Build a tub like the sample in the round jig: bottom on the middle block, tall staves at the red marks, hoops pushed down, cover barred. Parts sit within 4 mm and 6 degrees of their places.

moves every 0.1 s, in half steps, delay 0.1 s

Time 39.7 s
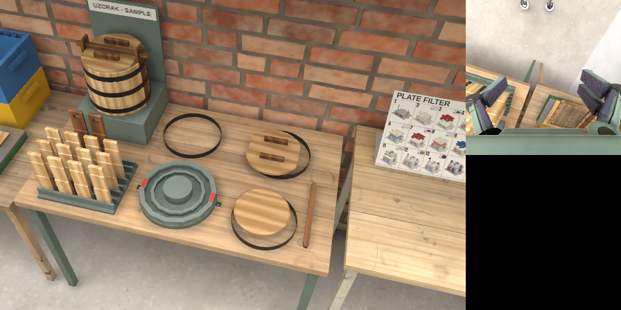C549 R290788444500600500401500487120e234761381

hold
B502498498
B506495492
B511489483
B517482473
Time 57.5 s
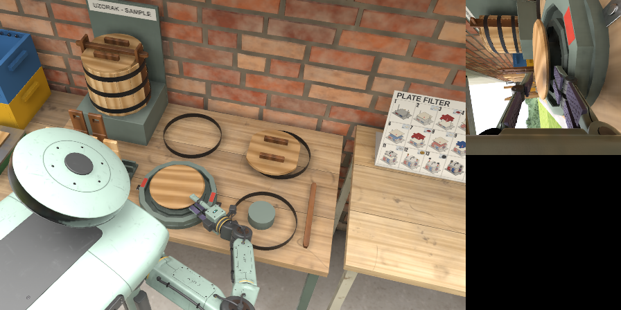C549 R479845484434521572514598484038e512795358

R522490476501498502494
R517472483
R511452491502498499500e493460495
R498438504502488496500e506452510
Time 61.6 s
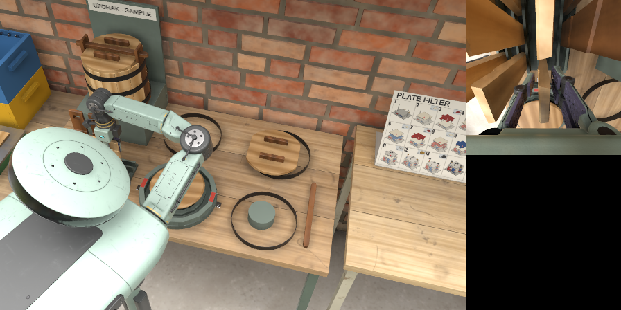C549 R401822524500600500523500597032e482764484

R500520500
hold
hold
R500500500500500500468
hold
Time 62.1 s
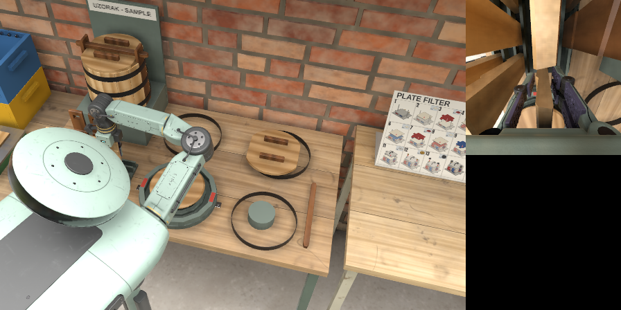C549 R401826524500600500523500597032e483767484

hold
hold
hold
hold
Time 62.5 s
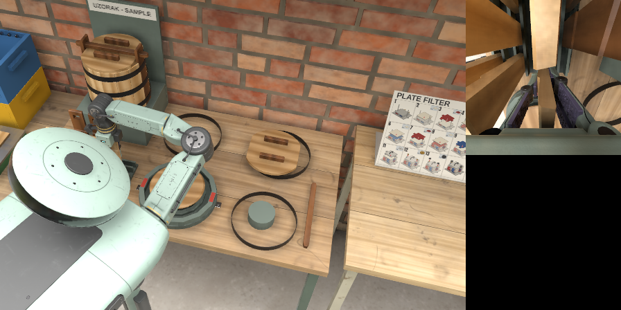C549 R401826524500600500523500597015e483767485

hold
hold
R500496500
R500484500
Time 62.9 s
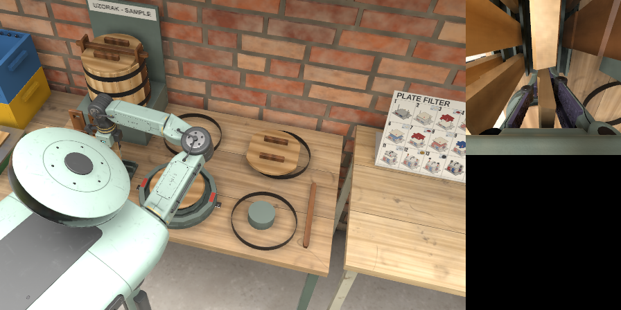C549 R401826524500600500523500597014e483767484

R500466500
R500448500
R500438500
R500444500
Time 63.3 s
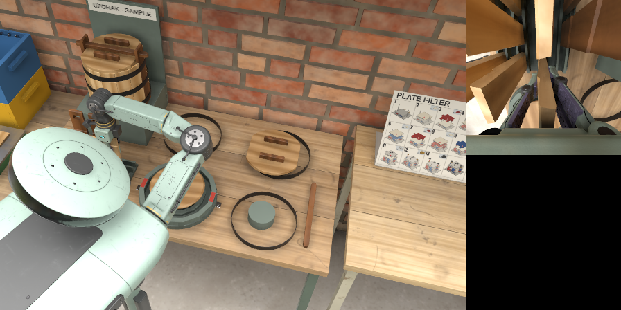C549 R401818524499600500523500597014e482764484

R500458500
R500478500
R500490500
hold
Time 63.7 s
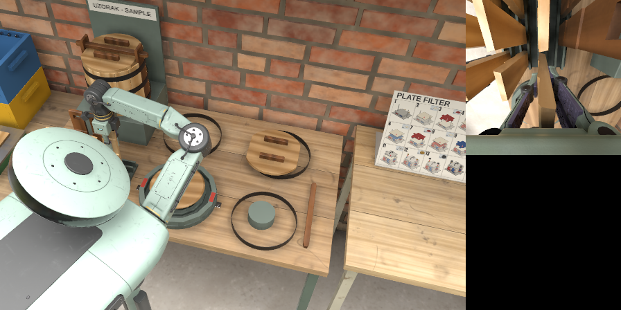C549 R401811524500600500523500597014e481760483

hold
hold
R523496496498484501500
R549490492498466501500
R580484489500446500500
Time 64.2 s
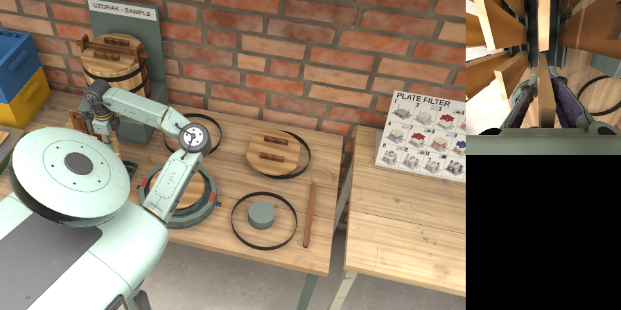C549 R402810523500600500520500598014e482760482

R599480486500434500500
R609482486499426498500
R609486486499426498500
R610492484499424498500e567516437
